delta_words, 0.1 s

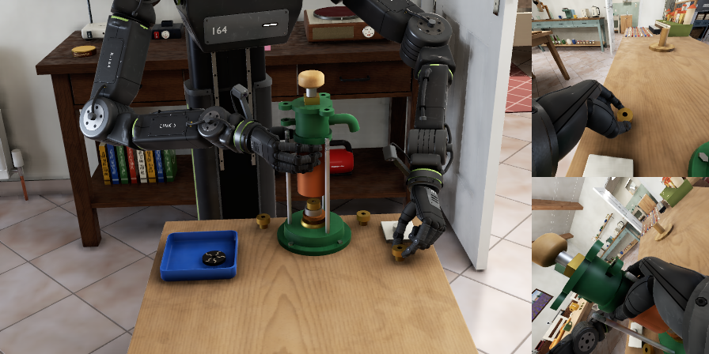R 65 453 1094, 100 -4 -4, -3 11 -99, 49, tips 4 10 105, 16 71 107, 2 72 105, -11 74 102, -23 76 91. L 211 626 1006, -56 79 -26, -42 0 91, 9, tips 11 -24 104, 14 -55 105, 5 -37 59, -9 -34 53, -17 -33 48. Base. Camera 649, -2 43 90, 100 4 0

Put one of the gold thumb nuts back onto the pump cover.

R away 1 tipaway 0 close 15t512541490i501485499m501484497r500494500l500496501 L up 28 away 1 cw 1 close 9t506475490i504526488m500500497r500500498l500500498 B500500500
